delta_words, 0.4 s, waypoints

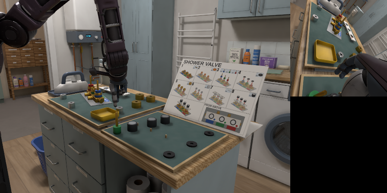R -112 239 792, 0 100 0, -10 0 100, 44, tips 12 11 105, 20 67 105, 5 68 105, -8 34 56, -18 33 50. Base. Camera 372, 0 27 96, 100 0 0

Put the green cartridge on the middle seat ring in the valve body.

R right 3 down 56 near 6 tipaway 0 open 1t500500500i500499500m500500500r500500500l501500500 B500500500
